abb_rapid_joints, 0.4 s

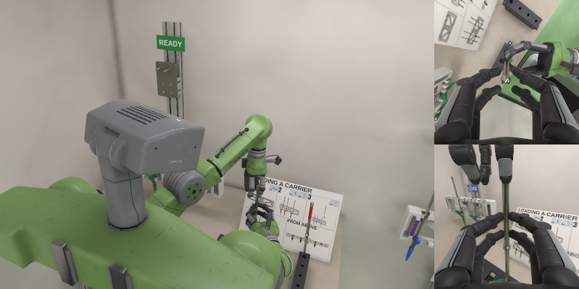R joints 4 -22 39 98 74 -49 50, 606 -87 322, 85 53 1, 53 -85 1, 5, tips 18 -11 146, 18 10 147, -18 10 146, -18 -11 146. L joints -27 65 50 1 65 -154 122, 601 -69 407, 0 0 -100, -87 -49 0, 19, tips 19 17 147, 18 -18 147, -18 -17 147, -18 17 146. Torso joints 805. Base. Camera -279 -293 1056, 82 34 -46, 40 -92 2
T_ROB_R: MoveAbsJ [4.0,-22.2,38.8,98.4,73.8,-49.3,49.9], vmax, fine, tool0;
T_ROB_R: g_MoveTo 5.1;
T_ROB_R: Set_thumb [18.4,-10.8,146.2];
T_ROB_R: Set_index [18.4,10.3,146.6];
T_ROB_R: Set_middle [-18.4,10.2,146.2];
T_ROB_R: Set_ring [-18.4,-11.0,146.1];
T_ROB_L: MoveAbsJ [-27.1,64.9,49.6,0.7,65.2,-154.0,122.0], vmax, fine, tool0;
T_ROB_L: g_MoveTo 19.1;
T_ROB_L: Set_thumb [18.7,17.3,146.9];
T_ROB_L: Set_index [18.4,-17.9,147.1];
T_ROB_L: Set_middle [-18.4,-17.2,146.7];
T_ROB_L: Set_ring [-18.4,17.1,146.5];
Set_torso [804.8];
Set_base [0.0,0.0,0.0];

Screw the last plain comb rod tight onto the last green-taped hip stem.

T_ROB_R: MoveAbsJ [4.0,-22.2,38.8,98.4,73.7,-49.3,50.0], vmax, fine, tool0;
T_ROB_R: g_MoveTo 0.0;
T_ROB_R: Set_thumb [18.4,2.4,140.0];
T_ROB_R: Set_index [18.4,-10.3,136.4];
T_ROB_R: Set_middle [-18.4,-8.1,136.8];
T_ROB_R: Set_ring [-18.4,8.3,136.7];
T_ROB_L: MoveAbsJ [-28.4,64.2,50.9,0.4,65.9,-154.9,167.3], vmax, fine, tool0;
T_ROB_L: g_MoveTo 19.3;
T_ROB_L: Set_thumb [18.7,17.4,146.9];
T_ROB_L: Set_index [18.4,-17.8,147.1];
T_ROB_L: Set_middle [-18.4,-17.4,146.8];
T_ROB_L: Set_ring [-18.4,17.0,146.6];
Set_base [0.1,0.2,0.0];
